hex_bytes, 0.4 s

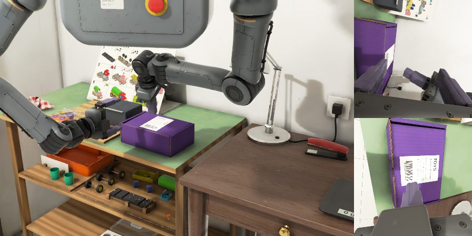R -89 564 1493, 7 92 39, 37 -39 84, 0. L -211 561 1443, 58 0 82, 0 -100 0, 94. Base. Camera 718, 0 37 93, 100 0 0

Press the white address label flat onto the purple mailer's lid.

66763564676C874AA28FA800800800800800800000800800800
